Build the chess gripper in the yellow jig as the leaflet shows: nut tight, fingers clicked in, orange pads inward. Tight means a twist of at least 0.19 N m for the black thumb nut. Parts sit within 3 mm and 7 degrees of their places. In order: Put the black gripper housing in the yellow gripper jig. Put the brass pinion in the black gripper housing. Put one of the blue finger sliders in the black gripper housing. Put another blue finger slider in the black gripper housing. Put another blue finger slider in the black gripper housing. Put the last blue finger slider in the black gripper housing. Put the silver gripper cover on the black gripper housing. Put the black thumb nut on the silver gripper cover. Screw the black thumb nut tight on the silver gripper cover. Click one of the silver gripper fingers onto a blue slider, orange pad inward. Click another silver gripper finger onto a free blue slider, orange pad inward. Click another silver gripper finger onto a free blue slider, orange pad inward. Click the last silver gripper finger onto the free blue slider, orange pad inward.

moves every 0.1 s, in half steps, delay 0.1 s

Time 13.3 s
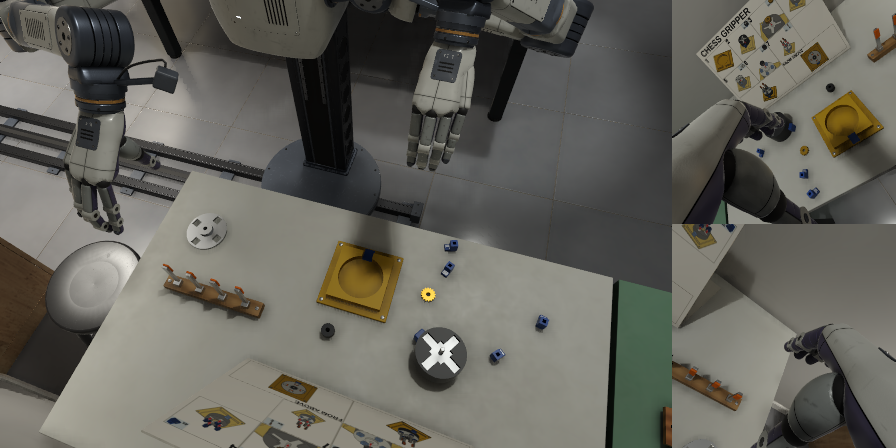C560 R417637347500600500468500405096t515488623i521606624m504606625r487607622l472604602e364612422 L528637371500600500533500595096t515512623i521394624m504394625r487393622l472396602e592638430

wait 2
Le495510491
Le492518485
Le492520485
Le490520483
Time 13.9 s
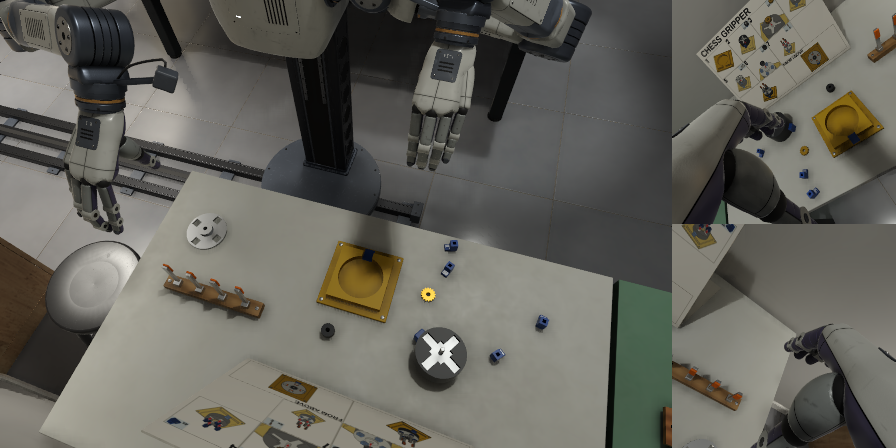C560 R417636347500600500468500405096t515488623i521606624m504606625r487607622l472604602e364612422 L528637371500600500533500595096t515512623i521394624m504394625r487393622l472396602e591640428

Le488522481
Le486526478
Le482526476
Le481530474
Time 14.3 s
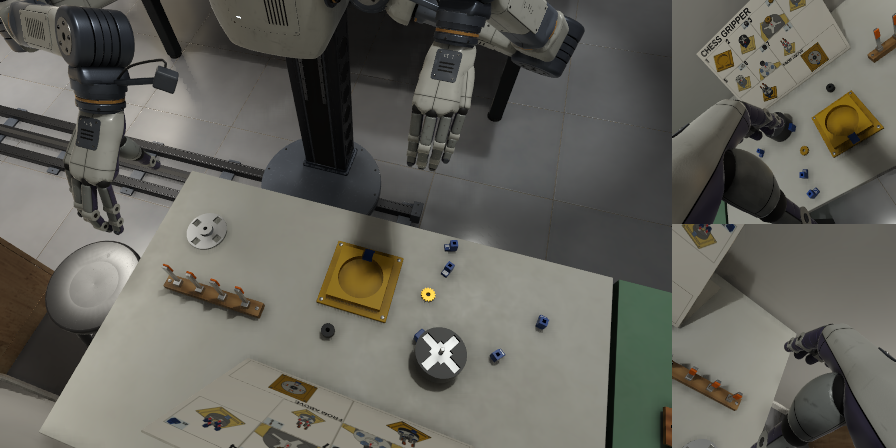C560 R417637347500600500468500405096t515488623i521606624m504606625r487607622l472604602e364612422 L528637371500600500532500595096t515512623i521394624m504394625r487393622l472396602e589645424

Le475532469
Le471532467
hold
hold
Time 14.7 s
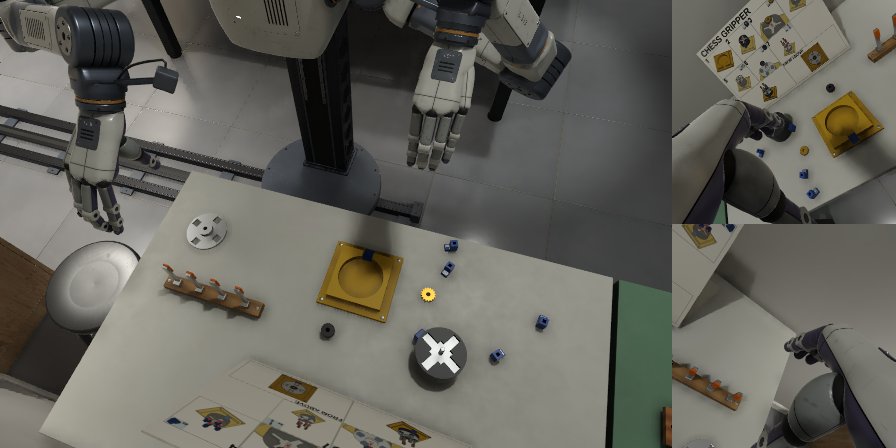C560 R417637347500600500468500405096t515488623i521606624m504606625r487607622l472604602e364612422 L528637371500600500532500595096t515512623i521394624m504394625r487393622l472396602e584652418

hold
hold
Lr500501500
Li501500500m501500500r500518501l500505503
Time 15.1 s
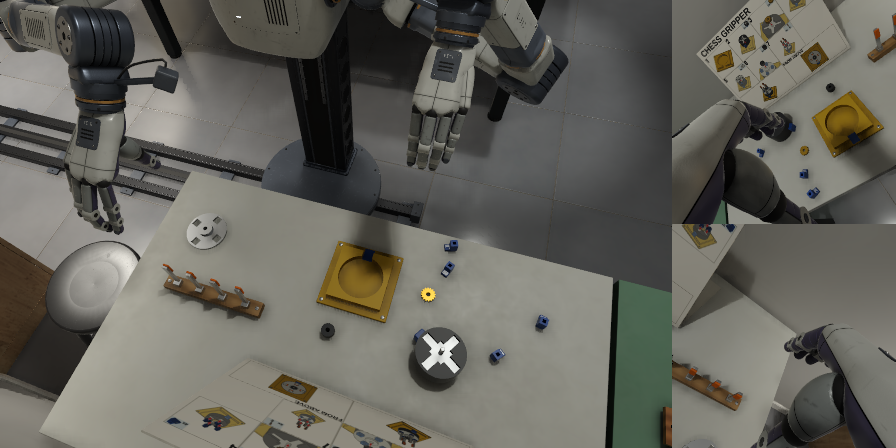C560 R417637347500600500468500405096t515488623i521606624m504606625r487607622l472604602e364612422 L528637371500600500533500595096t515512623i521394624m504394625r487393622l472396602e583652417

Li502500500r501547490l503533506
Li502500500m502500500r502562461l507560489
Lr502544450l507557460
Lr502517458l502529455
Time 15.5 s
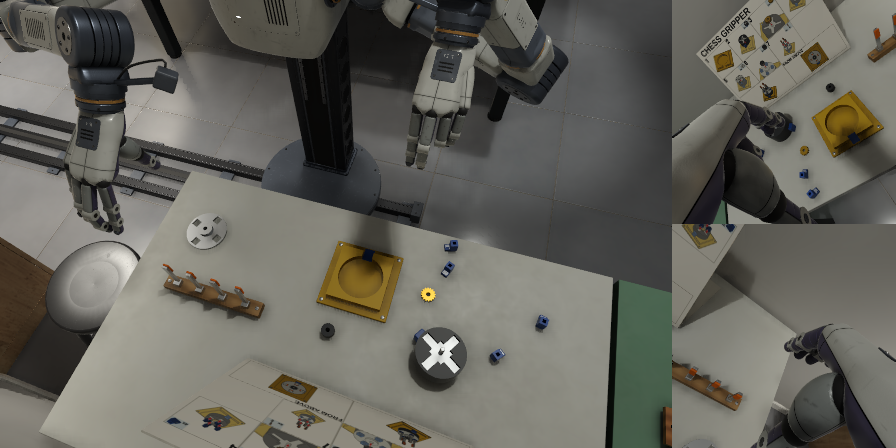C560 R417637347500600500468500405096t515488623i521606624m504606625r487607622l472604602e364612422 L528637371500600500533500595096t515512623i523395624m506394625r489453597l477445601e583652417

Lr501502480
Ll500499489
R498500502 L500502498500498500500l501500495
R487500511 L503508476500484500500r500500499l501500497e513480511
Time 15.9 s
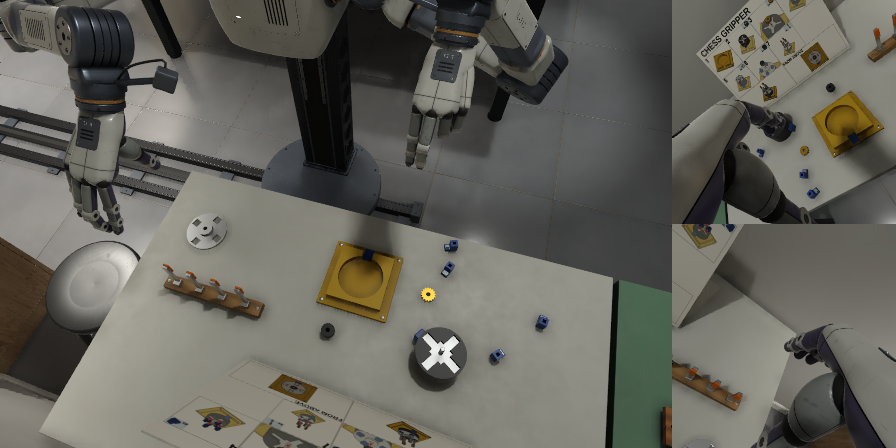C560 R417637347500600500468500405096t515488623i521606624m504606625r487607622l472604602e364612422 L528637371500600500532500595096t515512623i523394624m506394625r490460567l478461561e583652417

R472500519 L505516452500470500500e531450528
R467500523 L504518448500466500500e533432530
R469500523 L501516456500470500500e524432521
R472500519 L503514458498472500500e518426518
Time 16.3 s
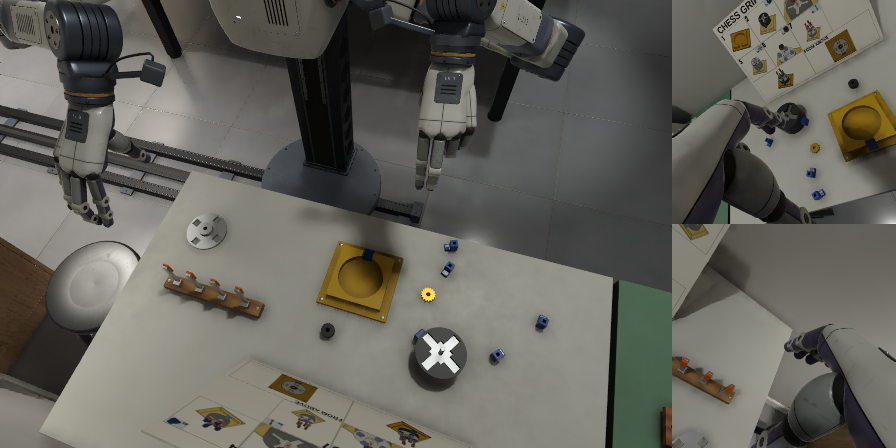C560 R411636350500600500468500405096t515488623i521606624m504606625r487607622l472604602e359613425 L529640362500600501513499599096t515512623i523394624m506394625r490460566l479461560e588643421

R472502519 L505516458498472500500e521406528
R474500519 L507516458498472500500e512358538
R472500521 L505516456498470500500
R465498524 L505518450498464502500
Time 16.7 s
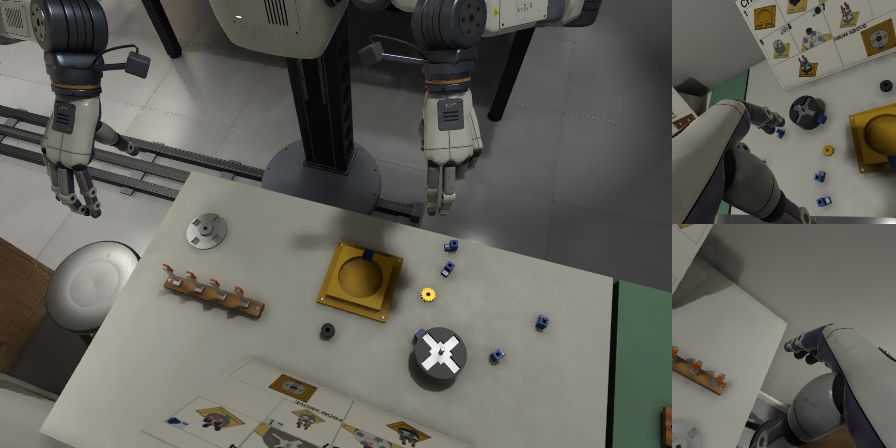C560 R406637355500600500468500405096t515488623i521606624m504606625r487607622l472604602e353613429 L530644354501600501492499600096t515512623i523394624m506394625r490460566l479461560e592620427

R461500526 L502522442500462502500
R461502524 L503526438500462502500
R454502531 L504534426498452500500
R441500542 L508544408498440500500
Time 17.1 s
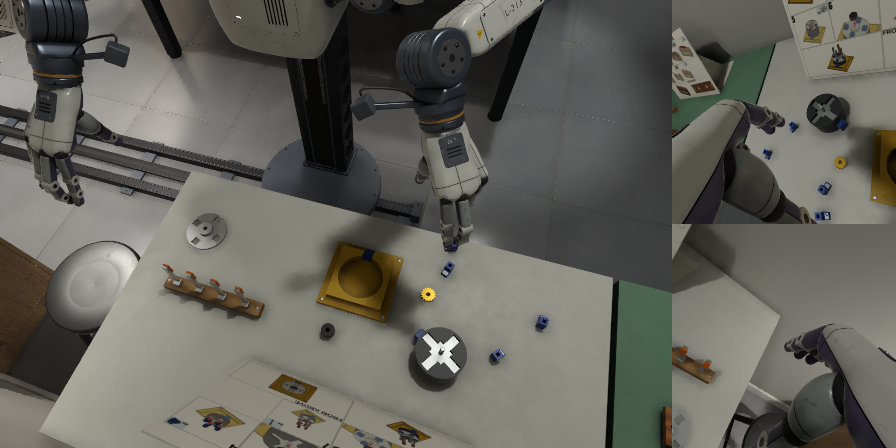C560 R397637360500600500468500405096t515488623i521606624m504606625r487607622l472604602e346615435 L531649341500600501464499593096t515512623i523394624m506394625r490460566l479461559e584596424

R430498549 L508554394498432500500
R426500550 L506562392500428500500
R428502551 L508570394500430500500
R430500551 L509578398498434498500
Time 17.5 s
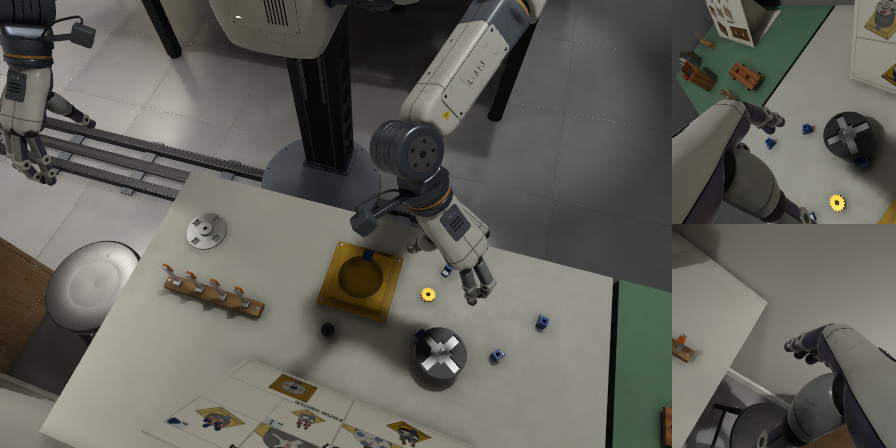C560 R382637371500600500468500405096t515488623i521606624m504606625r487607622l472604602e336617448 L533662319499600501423499564096t515512623i523394624m506394625r490460566l479461559e562585403

R428498551 L510588413498442498500
R428500551 L505594432498454500500
R437500545 L505584454498468500500
R452498535 L504558480498486500500e457536473
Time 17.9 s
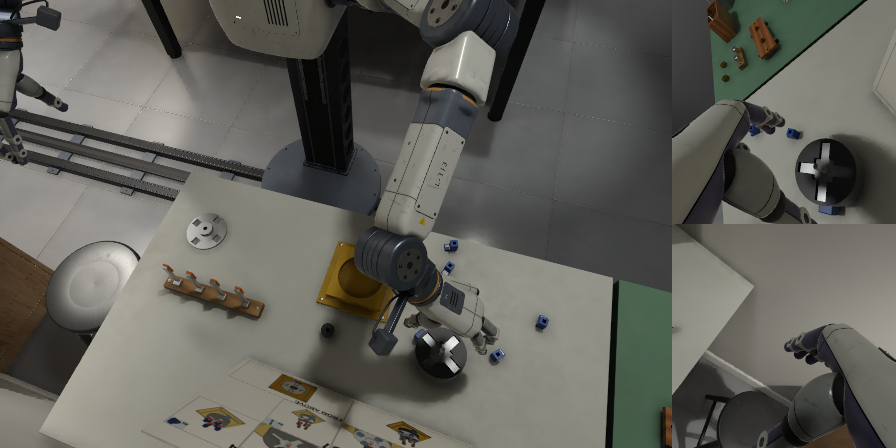C560 R367637382500600500468500405096t515488623i521606624m504606625r487607622l472604602e327620464 L534681302500600501404499529096t515512623i523394624m506394625r490460566l479461559e539598383

R471500523 L504530496498496500500e475506491
hold
hold
hold
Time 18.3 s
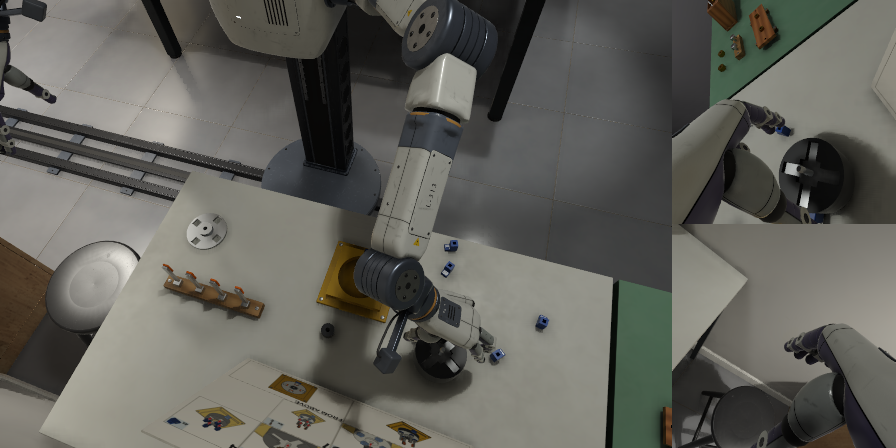C560 R361637386500600500468500405096t515488623i521606624m504606625r487607622l472604602e324621471 L535686300500600500403500525096t515512623i523394624m506394625r490460566l479461559e533603379

hold
L500500500
hold
L500504502
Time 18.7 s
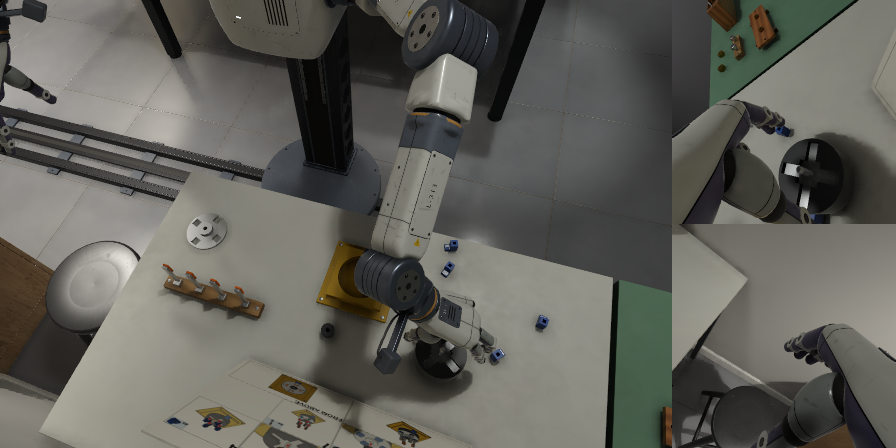C560 R361637385500600500468500405096t515488623i521606624m504606625r487607622l472604602e325621471 L535686300500600500403500525096t515512623i523394624m506394625r490460566l479461559e533603379

L500506502
hold
hold
Lt500499500i500501500m500501500
Lt500495501i500508501m500505500
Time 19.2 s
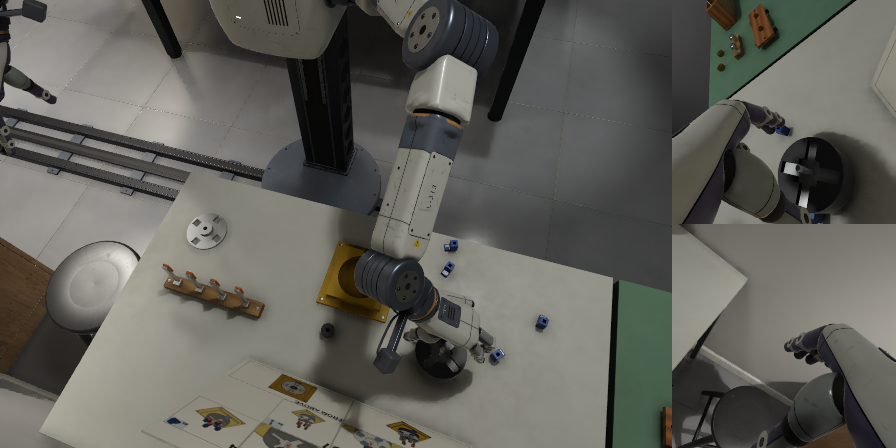C560 R361637385500600500468500405096t515488623i521606624m504606625r487607622l472604602e325621471 L535687300500600500403500525096t515512623i523394624m506394625r490460566l479461559e533603379

hold
Lt500492501i501507501m500505500
Lt500494500i501505500m500505500
Lt500494500i500505500m500505500
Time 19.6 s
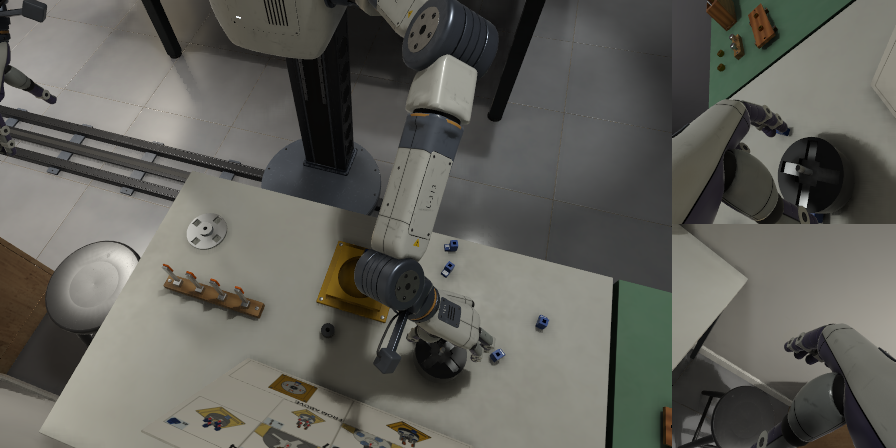C560 R361637385500600500468500405096t515488623i521606624m504606625r487607622l472604602e325621471 L535687300500600500403500525091t515506624i523403625m506399625r490460566l479461559e533603379

Lt500495500i500504500m500505500
Lt500494500i500505500m500505500
Lt500494500i500505500m500505500
Lt500494500i500505500m500505500
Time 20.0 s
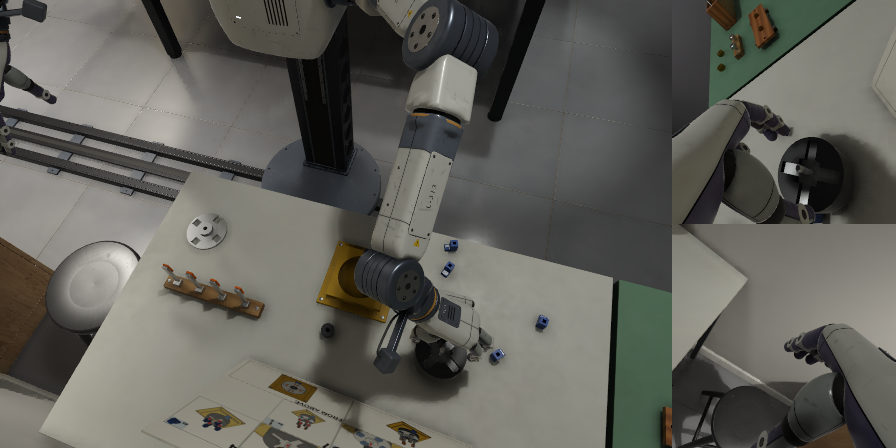C560 R361637385500600500468500405096t515488623i521606624m504606625r487607622l472604602e325621471 L535687300500600500403500525077t515499624i524409625m506405625r490460566l479461559e533603379

Lt500494500i500505500m500505500
Lt500495500i500505500m500505500
Lt500495500i500505500m500505500
Lt500495500i500505500m500505500
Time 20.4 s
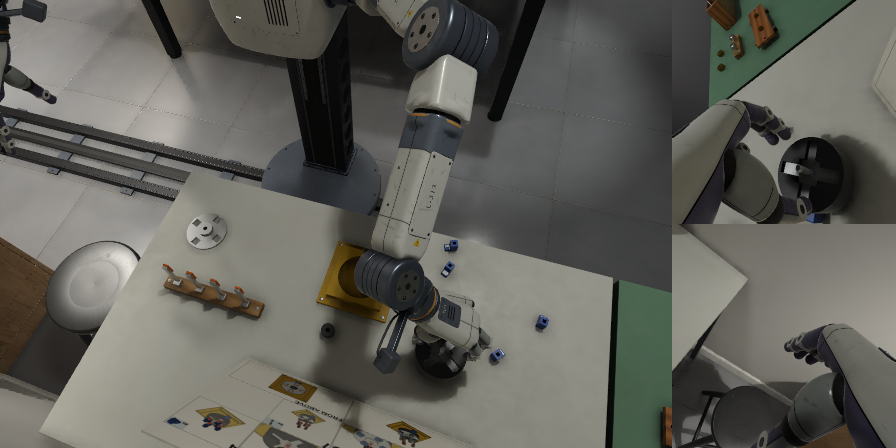C560 R361637385500600500468500405096t515488623i521606624m504606625r487607622l472604602e325621471 L535687300500600500403500525063t515492624i524415625m506412625r490460566l479461559e533603379

Lt500495500i500505500m500505500
Lt500496500i500505500m500505500
Lt500496500i500505500m500505500
Lt500496500i500505500m500505500
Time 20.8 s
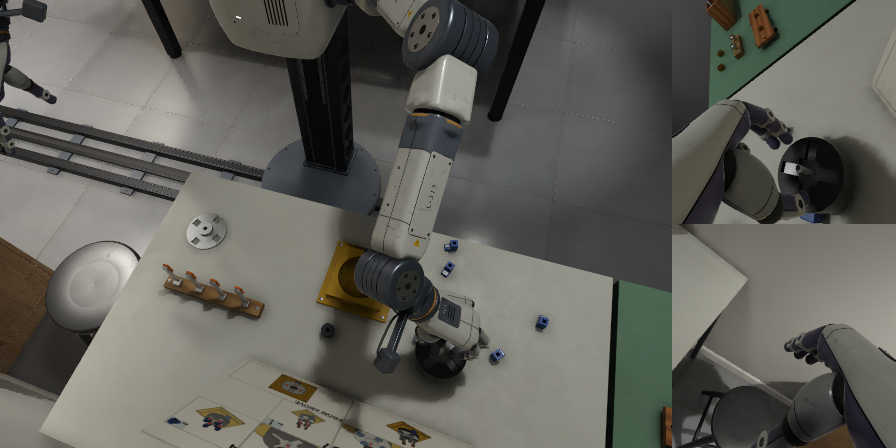C560 R361637385500600500468500405096t515488623i521606624m504606625r487607622l472604602e325621471 L535687300500600500403500525053t515487624i524421625m506417625r490460566l479461559e533603379

Li500505500m500505500
Lt500496500i500505500m500505500
Lt500496500i500505500m500505500
Lt500496500i500505500m500505500
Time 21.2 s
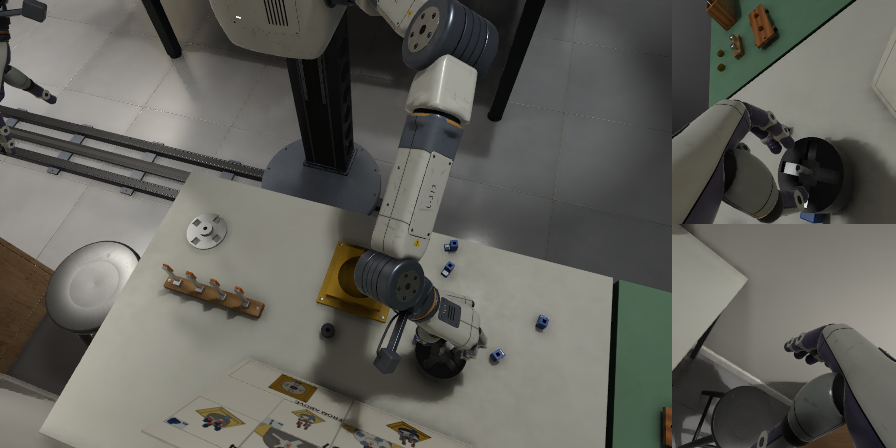C560 R361637385500600500468500405096t515488623i521606624m504606625r487607622l472604602e325621471 L535687300500600500403500525041t515482624i524428625m506424625r490460566l479461559e533603379

Lt500496500i500505500m500505500
Lt500496500i500505500m500505500
Lt500496500i500505500m500505500
Lt500496500i500506500m500505500
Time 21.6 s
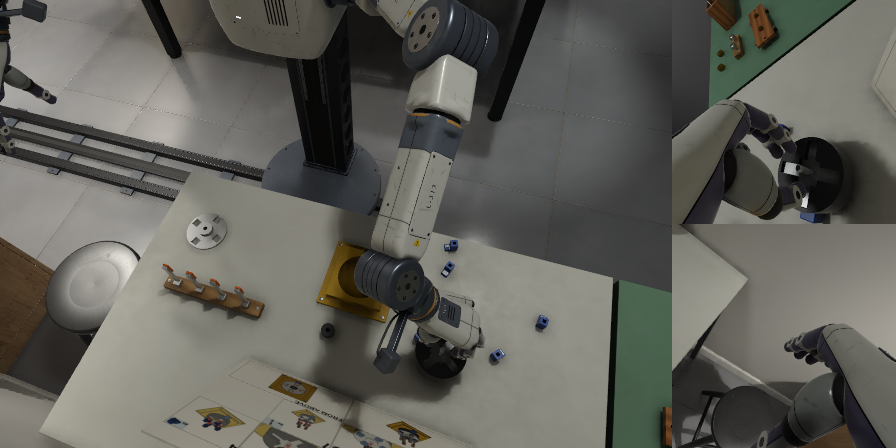C560 R361637385500600500468500405096t515488623i521606624m504606625r487607622l472604602e325621471 L535687300500600500403500525030t515477624i524434626m506430625r490460566l479461559e533603379

Lt500496500i500506500m501505500
Lt500496500i500506500m501505500
Lt500496500i500506500m500505500
Lt500495500i500506500m500505500
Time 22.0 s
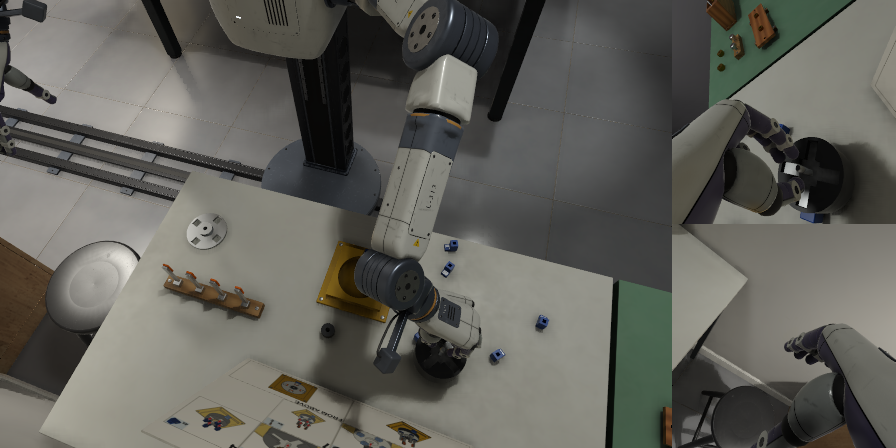C560 R361637385500600500468500405096t515488623i521606624m504606625r487607622l472604602e325621471 L535687300500600500403500525019t515473624i524441626m507437625r490460566l479461559e533603379

Lt500495500i500506500m500505500
Lt500495500i500505500m500505500
Lt500495500m500505500
Lt500495500m500505500
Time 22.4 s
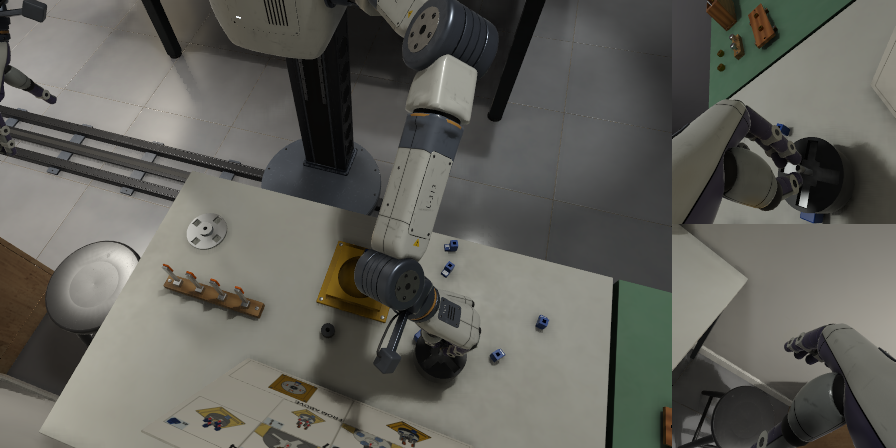C560 R361637385500600500468500405096t515488623i521606624m504606625r487607622l472604602e325621471 L535687300500600500403500525007t515467624i524448626m507443625r490460566l479461559e533603379

Lt500495500m500505500
Lt499495500
Lt499495500
Lt500498499i499501499m500502499
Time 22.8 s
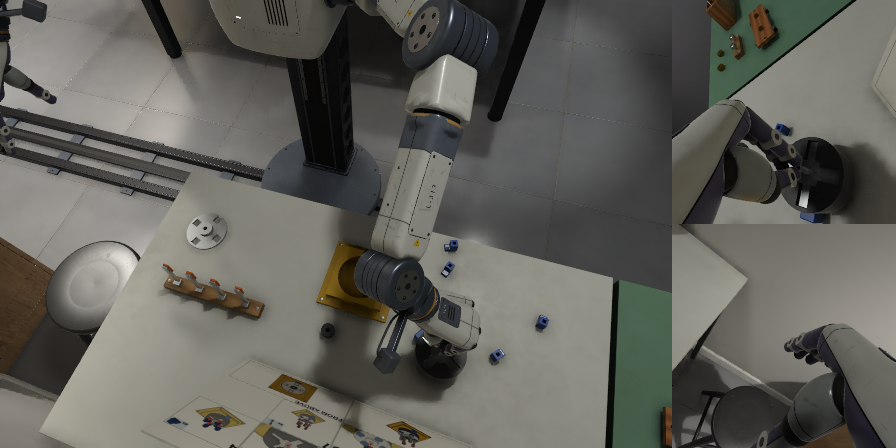C560 R361637385500600500468500405096t515488623i521606624m504606625r487607622l472604602e325621471 L535687300500600500403500525000t515461625i524450626m506449626r490460566l479461559e533603379

Lt501493497i499504498m499504498r500500499l500500499
Lt501489496i498506498m499506497r500500497l500500497
L500498500t500495499i500502499m500502499l501500497
L500492500t500497499r500500497
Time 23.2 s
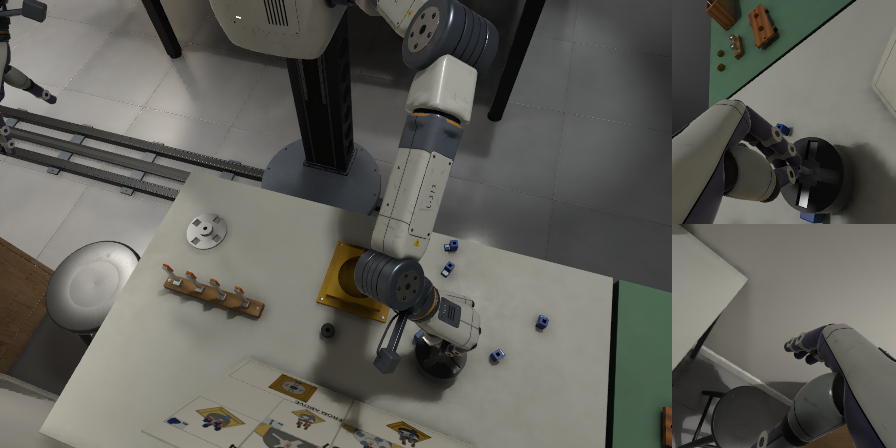C560 R361637385500600500468500405096t515488623i521606624m504606625r487607622l472604602e325621471 L535687300500600500403500525000t515459624i524450625m506450625r490460565l479461558e533603379

L500486500r500500497l501499498e510498503
L500480500t501497499i500499500l500499498e514498504
L502482500t501495499i500499500r500499498e512498503
hold
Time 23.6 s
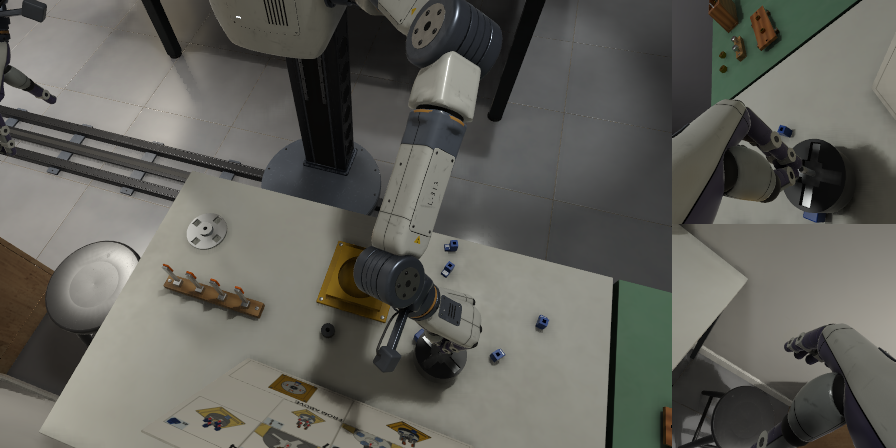C560 R361637385500600500468500405096t515488623i521606624m504606625r487607622l472604602e324621471 L535684300500600500403500525000t514460624i523453625m506450625r490460561l479460555e535603380

L500498500
Lt501496499
Lm500501500r500500501l500500501
Lt500497499i500498501
Lr500500502l500500502
hold
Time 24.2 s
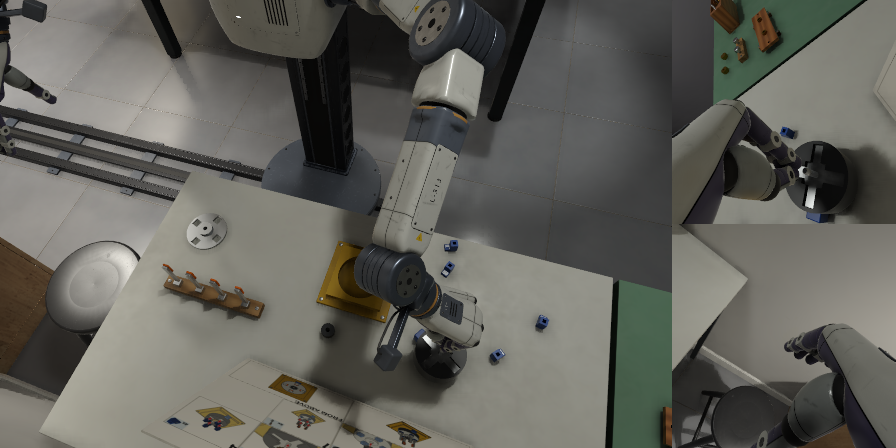C560 R361637385500600500468500405096t515488623i521606624m504606625r487607622l472604602e324621471 L535683300500600500403500525000t514460625i523452625m507450625r490459561l479460555e536602380

Li500500499
Lt500497499i500501499
Lt501496499
hold
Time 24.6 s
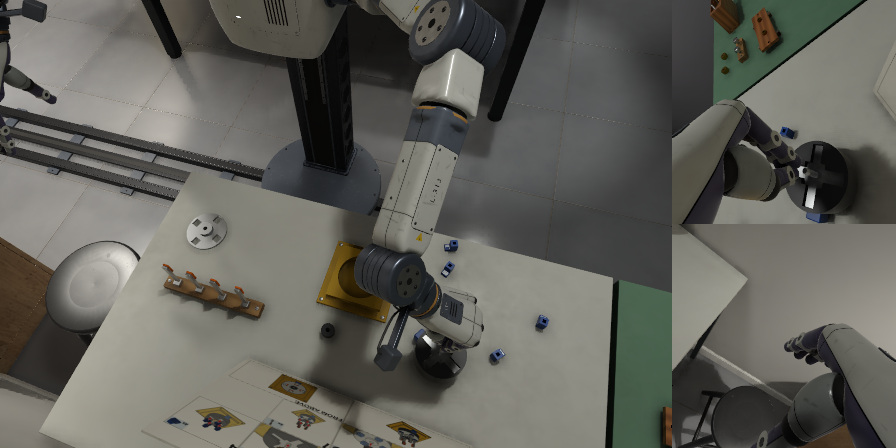C560 R361637385500600500468500405096t515488623i521606624m504606625r487607622l472604602e324621471 L535683300500600500403500525000t514460624i523452625m507450625r490459563l478460557e536602380

Lt501496499r500500499l500500499
Lt500497499
Ll501500500
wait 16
Li501498500
hold
hold
hold
Lt500497499r500500501
hold
hold
hold
hold
hold
hold
hold
Lr499500500
hold
hold
hold
hold
hold
hold
hold
hold
Lt501496499
hold
hold
hold
hold
hold
hold
Lt500499500i501496501m500498500
Lt499517503i504479505m501482504r500500501l500501501
Lt499536502i504455503m503457503r500500502l500501502
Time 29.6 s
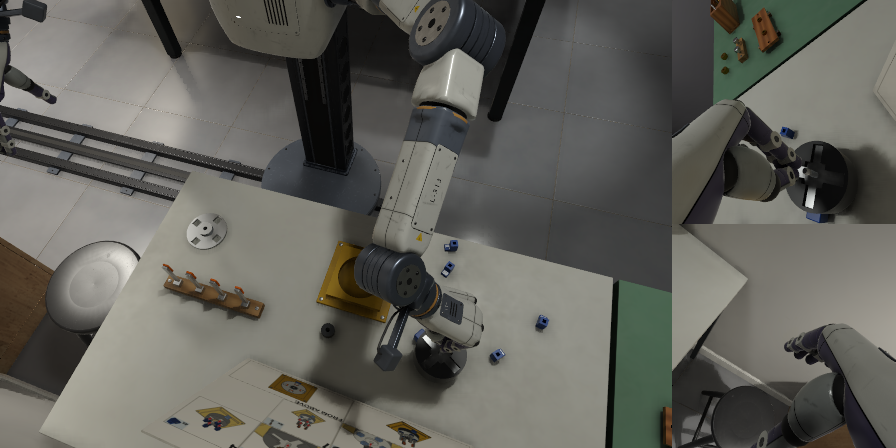C560 R361637385500600500468500405096t515488623i521606624m504606625r487607622l472604602e324621471 L535683300500600500403500525000t514461625i524452625m507449625r490459563l479460557e536602380

Lt501542500i503448499m499450499r500501503l500501503
Lt502531497i498462496r500500502l500500502
Lt501521496i497481496
Li497491497m500494498
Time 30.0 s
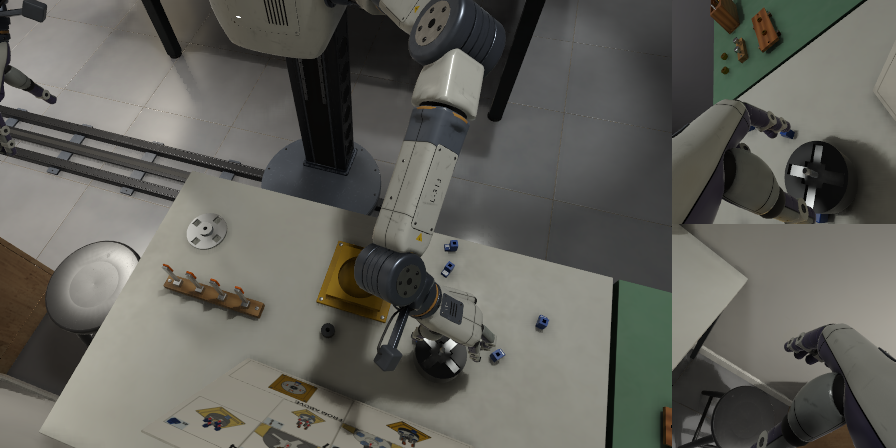C560 R361637385500600500468500405096t515488623i521606624m504606625r487607622l472604602e324621471 L535683300500600500403500525090t515504625i526400626m506398626r490460566l478461559e536602380

hold
Lm500498500
L500500500500506500500
L500500500500522500500
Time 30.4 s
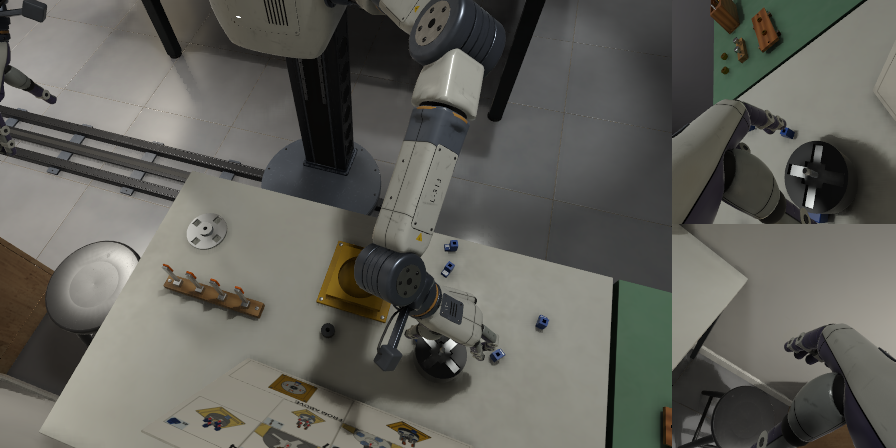C560 R361637385500600500468500405096t515488623i521606624m504606625r487607622l472604602e324621471 L535683300500600500403500525096t515512623i523398625m507394625r490459566l478461560e536602380

L500500500500540500500
L500502500500556500500
L500504500500568500500
L500506498500572500500
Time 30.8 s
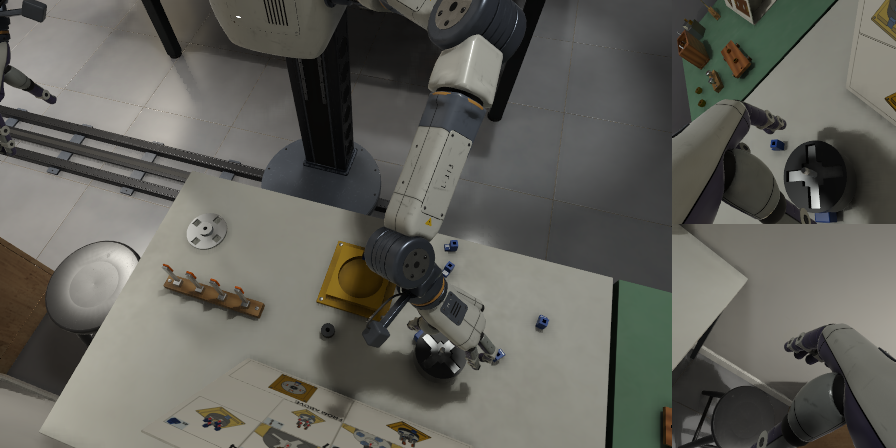C560 R361637385500600500468500405096t515488623i521606624m504606625r487607622l472604602e324621471 L535684300500600500417500556096t515512623i523398626m506394625r490459566l478461560e542599383

L498508498500572502500
L498510500500572502500
L500512500500572500500
L500512498500568500500
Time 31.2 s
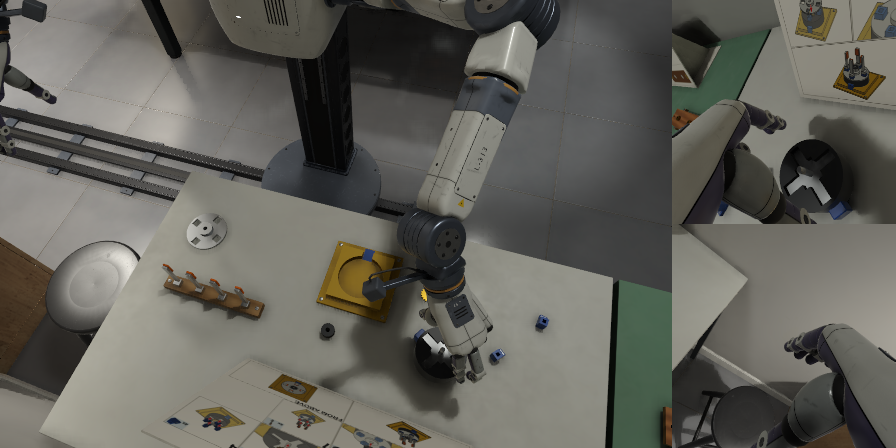C560 R361637385500600500468500405096t515488623i521606624m504606625r487607622l472604602e324621471 L535685300500600501458499591096t515512623i523398626m506394625r490459566l478461560e555599389

L500510498498558502500
L500510498498544502500
L500508500500528500500
L500502500500512500500
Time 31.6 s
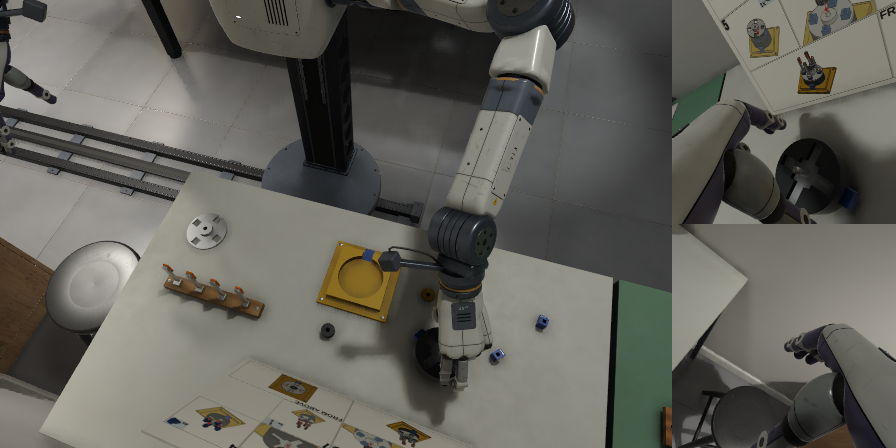C560 R362637385500600500468500405096t515488623i521606624m504606625r487607622l472604602e324621471 L535687300500600500494500600096t515512623i523398626m506394625r490459566l478461560e563604393

hold
hold
L500500500
L500506500
L500522500
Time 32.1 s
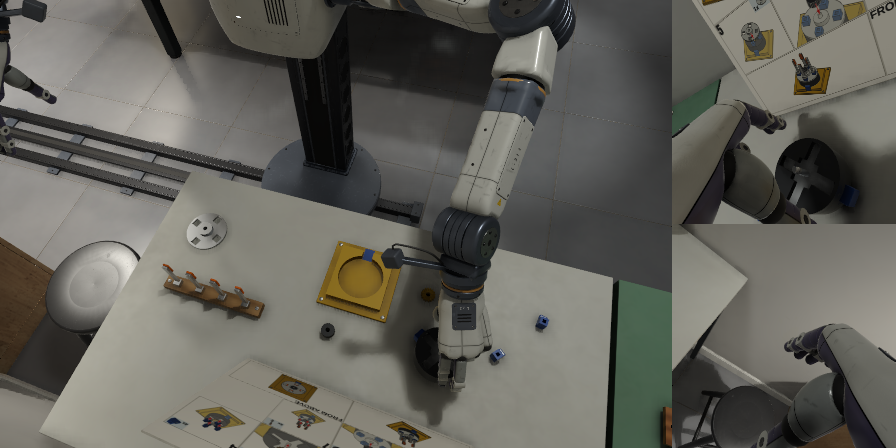C560 R361637385500600500468500405096t515488623i521606624m504606625r487607622l472604602e324621471 L535688300500600500499500600096t515512623i523398626m506394625r490459566l478461560e564605394

L500536500
L500546500e482506484
L500544500e476498483
L500534500
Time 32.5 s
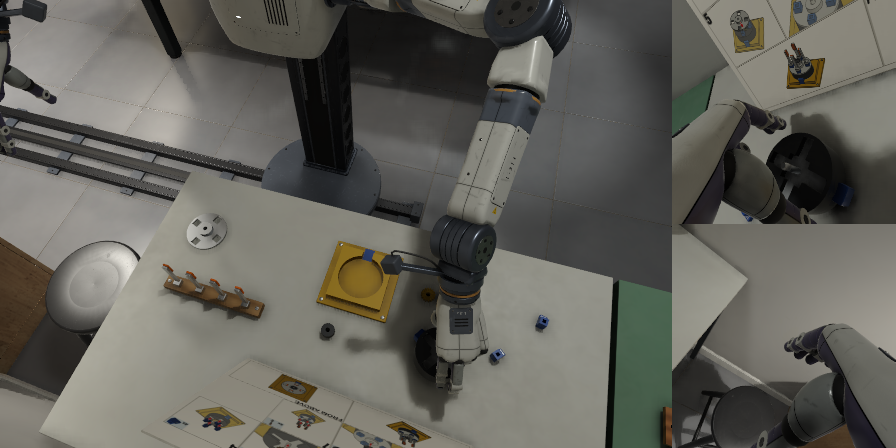C560 R361637385500600500468500405096t515488623i521606624m504606625r487607622l472604602e324621471 L534693300500600500499500600096t515512623i523398626m506394625r490459566l478461560e562607392

L500522500
hold
Li501496499
Li501496499
